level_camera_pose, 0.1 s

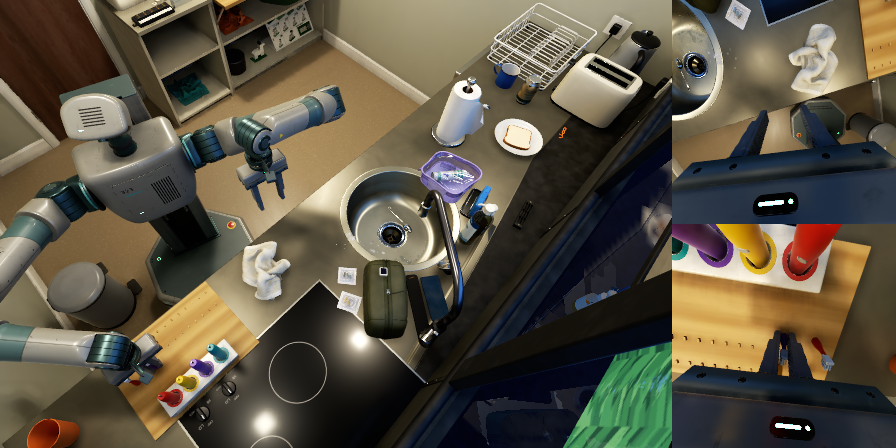R -475 1142 143, 0 100 0, -70 0 -72, 14. L -158 947 591, 5 100 -7, -81 0 -58, 60. Base. Camera 2065, 4 88 48, 100 -4 0
R381785286500600500430500428014 L461737398505600493419500442060 B500500500

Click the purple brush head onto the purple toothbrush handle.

R381785286500600500430500428000 L460737398
